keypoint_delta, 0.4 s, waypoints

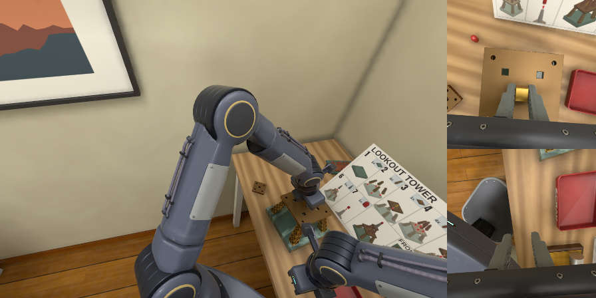R 210 620 119, 0 100 0, 98 0 19, 29. L 294 633 370, 32 94 13, 36 0 -93, 18. Base. Camera 800, 0 71 71, 100 0 0

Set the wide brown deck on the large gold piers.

R500500500 L500509499494501517507501485
